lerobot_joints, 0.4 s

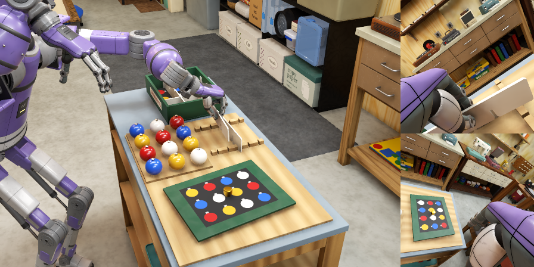R joints 137 54 -50 100 -100 113 -141, 489 -271 408, 0 0 -100, 100 0 0, 96, tips 15 -12 123, 21 106 124, 4 106 125, -13 107 122. L joints 116 26 -86 78 36 -89 90, 694 164 106, 16 12 -98, -78 -59 -20, 0, tips 15 -39 124, 23 -53 126, 6 -54 125, -10 -40 64. Torso joints 348. Base. Camera 1016 -1058 825, -26 81 -53, 96 29 -2
{"right_j1.pos": 136.6, "right_j2.pos": 54.1, "right_j3.pos": -49.9, "right_j4.pos": 99.7, "right_j5.pos": -99.9, "right_j6.pos": 113.0, "right_j7.pos": -140.9, "right_grip.pos": 100, "right_thumb_x.pos": 15.0, "right_thumb_y.pos": -12.0, "right_thumb_z.pos": 123.1, "right_index_x.pos": 21.1, "right_index_y.pos": 105.6, "right_index_z.pos": 124.2, "right_middle_x.pos": 4.0, "right_middle_y.pos": 106.3, "right_middle_z.pos": 125.3, "right_ring_x.pos": -12.5, "right_ring_y.pos": 106.7, "right_ring_z.pos": 121.6, "left_j1.pos": 115.6, "left_j2.pos": 25.5, "left_j3.pos": -86.3, "left_j4.pos": 77.8, "left_j5.pos": 35.7, "left_j6.pos": -89.0, "left_j7.pos": 89.9, "left_grip.pos": 0, "left_thumb_x.pos": 14.7, "left_thumb_y.pos": -38.6, "left_thumb_z.pos": 123.9, "left_index_x.pos": 23.4, "left_index_y.pos": -52.5, "left_index_z.pos": 125.7, "left_middle_x.pos": 6.0, "left_middle_y.pos": -54.3, "left_middle_z.pos": 124.8, "left_ring_x.pos": -9.9, "left_ring_y.pos": -40.4, "left_ring_z.pos": 63.7, "t1.pos": 348.0, "forward.pos": 0.0, "left.pos": 0.0, "turn_left.pos": 0.0}

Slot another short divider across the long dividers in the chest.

{"right_j1.pos": 136.7, "right_j2.pos": 54.0, "right_j3.pos": -49.9, "right_j4.pos": 99.7, "right_j5.pos": -100.0, "right_j6.pos": 113.1, "right_j7.pos": -140.9, "right_grip.pos": 100, "right_thumb_x.pos": 14.9, "right_thumb_y.pos": -12.0, "right_thumb_z.pos": 123.1, "right_index_x.pos": 21.1, "right_index_y.pos": 105.6, "right_index_z.pos": 124.3, "right_middle_x.pos": 3.9, "right_middle_y.pos": 106.3, "right_middle_z.pos": 125.3, "right_ring_x.pos": -12.6, "right_ring_y.pos": 106.7, "right_ring_z.pos": 121.6, "left_j1.pos": 118.0, "left_j2.pos": 37.1, "left_j3.pos": -83.9, "left_j4.pos": 91.3, "left_j5.pos": 39.5, "left_j6.pos": -86.4, "left_j7.pos": 81.6, "left_grip.pos": 0, "left_thumb_x.pos": 16.1, "left_thumb_y.pos": -50.3, "left_thumb_z.pos": 119.8, "left_index_x.pos": 22.1, "left_index_y.pos": -46.2, "left_index_z.pos": 123.3, "left_middle_x.pos": 5.5, "left_middle_y.pos": -49.8, "left_middle_z.pos": 122.5, "left_ring_x.pos": -9.9, "left_ring_y.pos": -40.4, "left_ring_z.pos": 59.5, "t1.pos": 347.7, "forward.pos": 0.0, "left.pos": 0.0, "turn_left.pos": 0.0}
